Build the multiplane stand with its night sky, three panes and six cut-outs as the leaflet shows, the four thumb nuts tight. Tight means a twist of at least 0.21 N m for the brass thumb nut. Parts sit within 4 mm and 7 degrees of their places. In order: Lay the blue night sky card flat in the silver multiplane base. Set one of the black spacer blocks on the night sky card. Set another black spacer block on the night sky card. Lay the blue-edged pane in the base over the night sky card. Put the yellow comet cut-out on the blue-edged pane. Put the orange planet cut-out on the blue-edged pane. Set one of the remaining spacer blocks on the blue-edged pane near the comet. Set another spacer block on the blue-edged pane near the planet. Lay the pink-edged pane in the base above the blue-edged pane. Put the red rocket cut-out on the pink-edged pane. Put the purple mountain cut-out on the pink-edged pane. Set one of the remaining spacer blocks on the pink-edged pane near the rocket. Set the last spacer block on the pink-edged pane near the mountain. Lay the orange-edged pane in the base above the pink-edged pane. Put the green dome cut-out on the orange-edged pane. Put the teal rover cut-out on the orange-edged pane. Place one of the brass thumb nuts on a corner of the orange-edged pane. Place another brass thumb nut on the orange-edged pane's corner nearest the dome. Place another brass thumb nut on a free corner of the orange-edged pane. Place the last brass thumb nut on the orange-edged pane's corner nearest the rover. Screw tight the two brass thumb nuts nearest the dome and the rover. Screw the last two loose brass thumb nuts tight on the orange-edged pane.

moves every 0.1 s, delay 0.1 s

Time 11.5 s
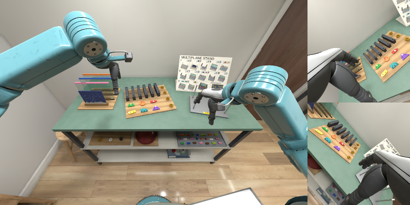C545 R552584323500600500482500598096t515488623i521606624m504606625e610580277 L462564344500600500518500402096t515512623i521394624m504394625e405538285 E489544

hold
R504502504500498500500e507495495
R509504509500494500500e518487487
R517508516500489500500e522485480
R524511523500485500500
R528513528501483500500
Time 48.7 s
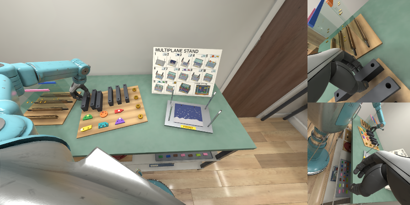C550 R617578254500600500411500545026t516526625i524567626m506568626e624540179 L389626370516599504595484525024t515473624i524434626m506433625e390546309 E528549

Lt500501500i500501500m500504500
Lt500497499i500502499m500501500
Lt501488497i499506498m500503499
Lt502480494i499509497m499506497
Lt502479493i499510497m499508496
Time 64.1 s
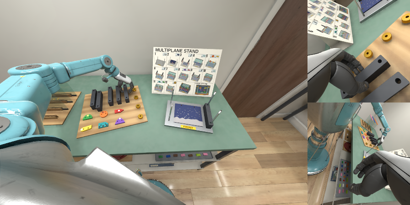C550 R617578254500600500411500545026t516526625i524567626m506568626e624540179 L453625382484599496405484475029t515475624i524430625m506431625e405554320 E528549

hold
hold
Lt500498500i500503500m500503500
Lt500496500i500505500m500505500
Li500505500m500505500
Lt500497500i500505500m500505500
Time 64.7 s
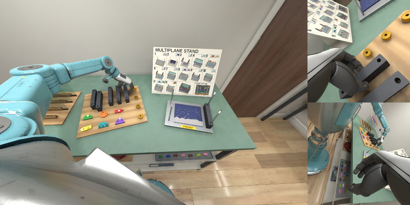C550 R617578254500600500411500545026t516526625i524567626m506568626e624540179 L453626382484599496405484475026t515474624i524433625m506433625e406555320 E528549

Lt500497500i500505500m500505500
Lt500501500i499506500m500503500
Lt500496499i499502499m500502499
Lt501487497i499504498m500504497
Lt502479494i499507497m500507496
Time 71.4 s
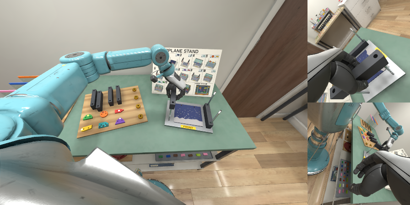C550 R618579255500600500411500545026t516526625i524567626m506568626e624540179 L525602344490599504402489518015t515470623i524439625m506439624e438551332 E528549

L502542499t501486495i499506498m500506498
L502538498t501492498
L502532499
L502521499t501491498i500503500m500502500e503506499
L503510499t501490497i500504500m500502500
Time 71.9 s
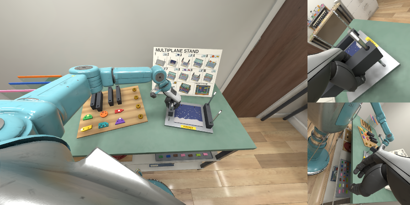C550 R618578254500600500411500545026t516526625i524567626m506568626e624540179 L524623344489599503402489518000t516458621i522447622m506448621e439561330 E528549

L503503499i500505499m500503499
Lt501489496i499505498m500503499
Lt501488496
L501500500m499503500
hold
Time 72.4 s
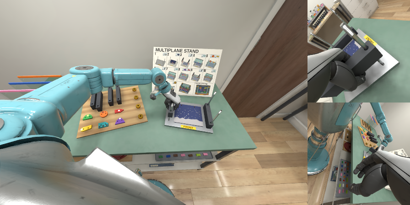C550 R617578254500600500411500545026t516526625i524567626m506568626e624540179 L524624344490599503402489518000t516458621i523449623m506450622e439561330 E528549

Li499506499
Lm500503498
Lt501488496i499507498
hold
Lt501494498i499504499m500501500
L501498500t500500499i500499500m500500501
L501497500t500501500i500499500m500499501
Lt500501500i500498500m500498500
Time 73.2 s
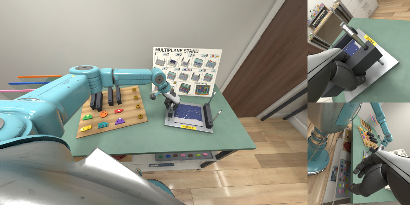C550 R617578254500600500411500545026t516526625i524567626m506568626e624540179 L524624344489599503402489518000t516459622i523446625m506451623e438561330 E528549

Lt500501500i500498500m500497500
Lt500502500i500497500m500496500
Lt499512501i501488500m500486502
Lt499521501i500484500m500482502
Lt499522501m500484502
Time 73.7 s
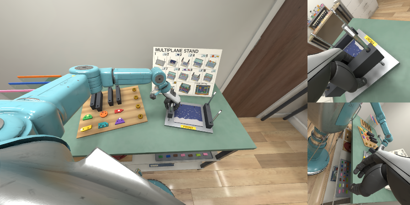C550 R617578254500600500411500545026t516526625i524567626m506568626e624540179 L524624344490599503402489518013t516468623i524438625m506441624e438561330 E528549

Lt500512501m501489501
Lt500500501i500497501
Lm500498500
Lt500496500
Lm500501500
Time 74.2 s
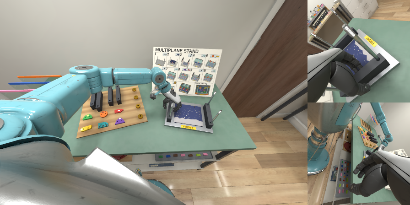C550 R617578254500600500411500545026t516526625i524567626m506568626e624540179 L524624344490599503402489518038t515480624i523427626m506427625e439561330 E528549

hold
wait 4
L500492500
L500478500
L499464500500499500500
L497454501
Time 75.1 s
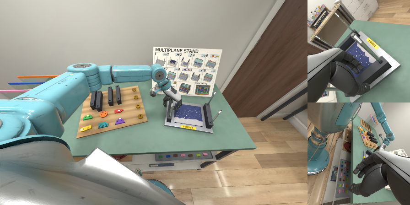C550 R617578254500600500411500545026t516526625i524567626m506568626e624540179 L524617344490599503402489518037t515479624i523427626m506428625e438559330 E528549

L491454504500496500500
L482461509500491500500
L471472515500485499500e471483497
L461481519500481499500e461486492
L455486522501478499500e458489488
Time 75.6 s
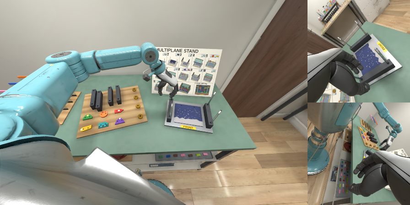C550 R617578254500600500411500545026t516526625i524567626m506568626e624540179 L514597349490600502400490501037t515479624i523427626m506428625e429549331 E528549

L452489524501477499500e457491484
L451489524501476498500
L451489524501476498500
L451490524501476499500
L451490524501476499500
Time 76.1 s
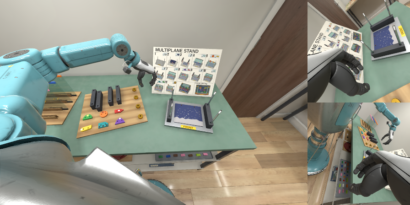C550 R617578254500600500411500545026t516526625i524567626m506568626e624540179 L488591362493600500409494458037t515479624i523427626m506428625e407545323 E528549

L451490524500476499500
L452489524500476499500
L451490524501476499500
L451490524501476499500
L451489524501477499500
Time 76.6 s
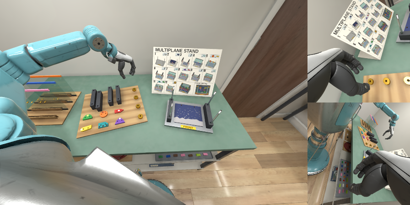C550 R617578254500600500411500545026t516526625i524567626m506568626e624540179 L462585375496600499437496422037t515479624i523427626m506428625e393541313 E528549

L452489523501477499500
L451489523501476499500
L451490524501476499500
L457491522501478499500
L465492517501482499500
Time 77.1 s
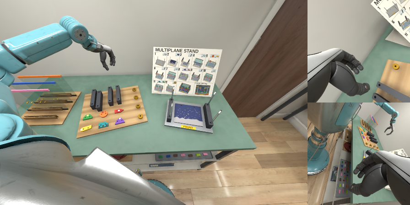C550 R617578254500600500411500545026t516526625i524567626m506568626e624540179 L436580388500600499476499403037t515479624i523427626m506428625e388539307 E528549

L477495511501489500500
hold
hold
L501500500
hold
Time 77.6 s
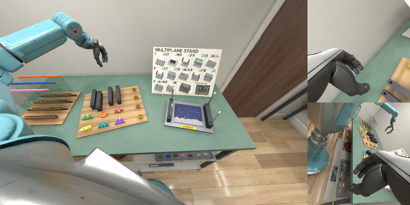C550 R617578254500600500411500545026t516526625i524567626m506568626e624540179 L428578392500600500490500401037t515479624i523427626m506428625e387539306 E528549

B496502503
B485507511
B471514521
B459519529
B453522534
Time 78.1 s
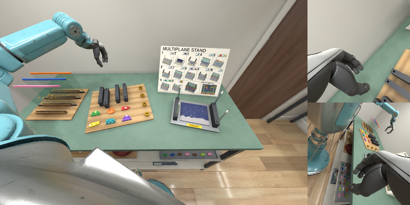C550 R617578254499600500411500545026t516526625i524567626m506568626e625540179 L428578392500600499490499401037t515479624i523427626m506428625e390539309 E528549

B452522535
B456520532
B465516525
B478510516
hold
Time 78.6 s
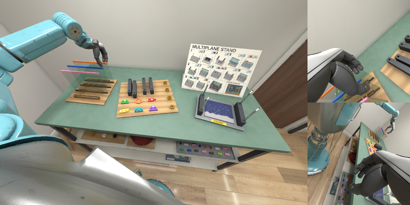C550 R618578255500600500411500545026t516526625i524567626m506568626e626540180 L428578392500600500490500401037t515479624i523427626m506428625e390539308 E528549

hold
hold
hold
hold
hold
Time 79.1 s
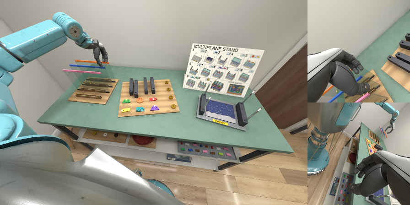C550 R617578254500600500411500545026t516526625i524567626m506568626e624540179 L428578392500600500490500401037t515479624i523427626m506428625e388539307 E528549

hold
E496499
E479492
E451480
E425469
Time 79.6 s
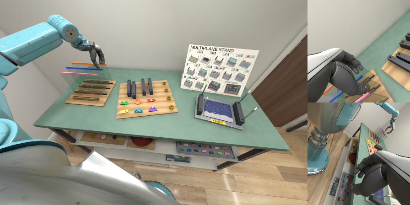C549 R616578260500600500409500541026t516526625i524567626m506568626e626540185 L420578388500600500494500400037t515479624i523427626m506428625e384540301 E525548

E416465
E430471
E457482
hold
hold
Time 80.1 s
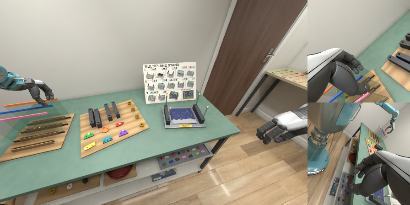C540 R598582297500600500400500507026t516526625i524567626m506568626e633543231 L370581349500600500530500404037t515479624i523427626m506428625e366543255 E505540

hold
hold
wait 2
L491502501499500503500t500496500i500506500m500504500
L481505502498501507500m500505500
L471508502496501511500t500496500i500506500m500505500
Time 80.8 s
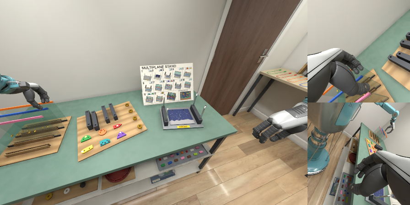C540 R597582299500600500400500505026t516526625i524567626m506568626e633543233 L366582348499600499531500405035t515478624i524429626m506428625e366543253 E504539

L463510503495501513500t500496500i500504500m500505500
L460511504495502514500t500496500
L461511503495502515500t500496500
L468509502496501513500t500496499i500503499m500502499
L476507502498501509500t500499500i500500499m500501500
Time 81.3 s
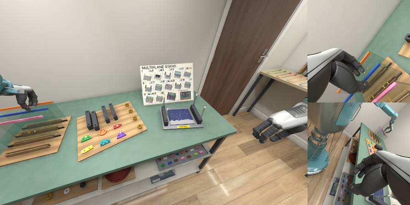C540 R597582299500600500400500505026t516526625i524567626m506568626e633543233 L347587349475596491528499404022t516472624i523435626m506435625e368545258 E504539

L488504501499501505500
L496501500i500499500m500499500
Lm500499500
hold
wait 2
L498507499
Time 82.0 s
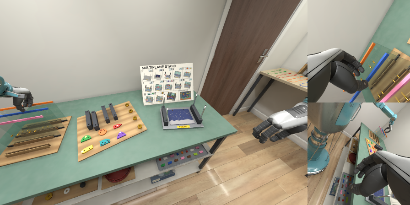C540 R597582299500600500400500505026t516526625i524567626m506568626e633543233 L340589350467594490527499404021t515471624i523436625m506435625e368545259 E504539

L496514498500500499500
L494518498
L494517498
L496514499
L497510499
